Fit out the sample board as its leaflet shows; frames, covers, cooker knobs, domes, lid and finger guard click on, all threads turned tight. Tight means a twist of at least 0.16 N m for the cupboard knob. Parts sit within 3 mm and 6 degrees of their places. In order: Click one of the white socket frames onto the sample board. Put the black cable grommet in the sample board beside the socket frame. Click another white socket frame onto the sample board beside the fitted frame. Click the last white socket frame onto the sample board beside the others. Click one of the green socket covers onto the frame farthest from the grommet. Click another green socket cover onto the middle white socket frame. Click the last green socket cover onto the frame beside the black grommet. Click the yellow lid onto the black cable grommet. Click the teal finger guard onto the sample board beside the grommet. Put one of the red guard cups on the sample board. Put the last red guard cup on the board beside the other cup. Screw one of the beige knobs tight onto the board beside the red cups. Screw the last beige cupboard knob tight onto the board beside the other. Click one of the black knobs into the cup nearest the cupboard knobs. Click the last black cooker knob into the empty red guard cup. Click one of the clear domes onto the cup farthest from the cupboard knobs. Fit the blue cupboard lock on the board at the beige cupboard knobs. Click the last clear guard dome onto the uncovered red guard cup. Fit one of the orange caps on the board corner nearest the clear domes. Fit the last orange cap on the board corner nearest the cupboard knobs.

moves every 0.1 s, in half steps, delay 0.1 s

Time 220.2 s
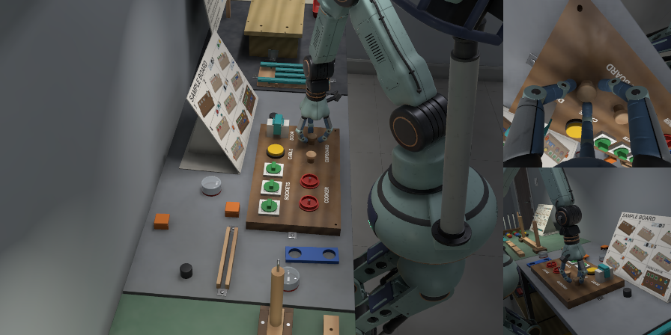C541 R552800629500600500507500400039t500473646i524514646m476514646e564658595

Rt500508497i489494496m510494496
Rt500504500i496498500m504498500
hold
Rt500504499i495497498m505497498
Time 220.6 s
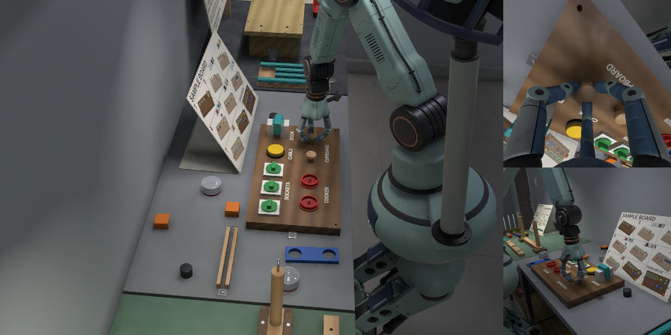C541 R552800629500600500507500400028t500478646i519511646m481511646e564658595

Rt500512494i484491491m515491491
Rt500519490i476486484m524486485
R500502500500508500500
R500500500500550500500m522487486
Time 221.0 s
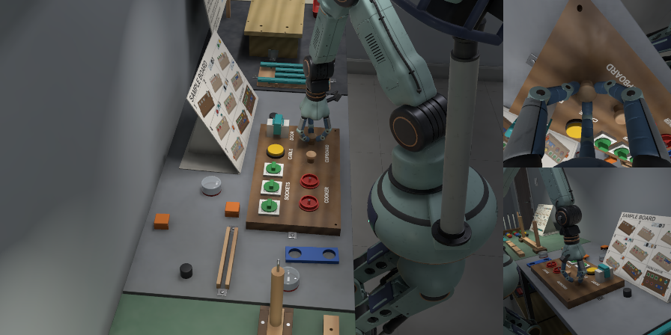C541 R552800629500600500507500400025t500479645i517510645m483510645e564658595

R501500498500594500500i478487486
R501500498500616500500
R500500500500620500500
R500500500499620502500
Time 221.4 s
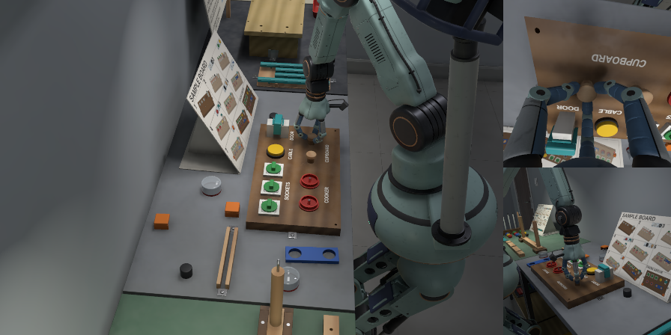C541 R552800629500600500441501419024t500479645i517510645m483510645e564658595

R501500498499618502500
R501500498499620502500
R501500498500620500500
R501500498500620500500
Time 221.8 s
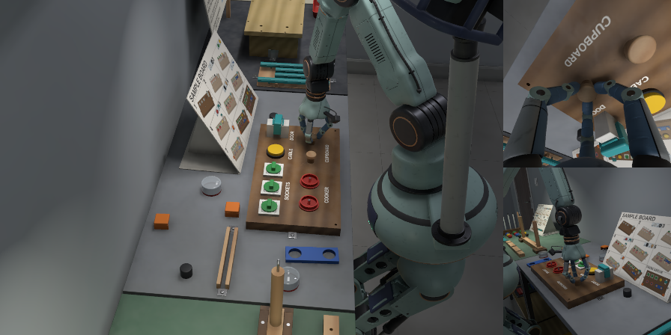C541 R552800629500600500401500484024t500480645i517510645m483511645e564658595

R501500498499620502500
R501500498499620502500
R501500498499620502500
R501500498499620502500
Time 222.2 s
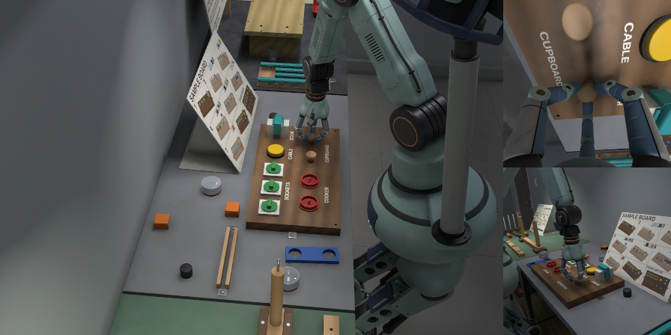C541 R552800629500600500426500568024t500480645i517510645m483511645e564658595

R501500498499620502500m521485486
R500500497500620500500
R500500497500618500500
R501500498499620502500
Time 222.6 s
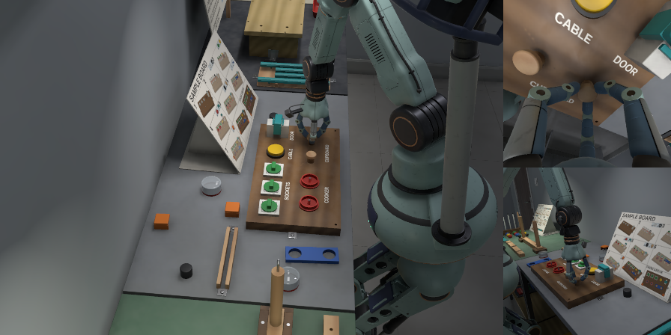C541 R552800629501600500518499598024t500480645i517511645m483511645e564658595

R501500498499620502500
R500500497500620500500
R500500497500618500500
R500500497500618500500
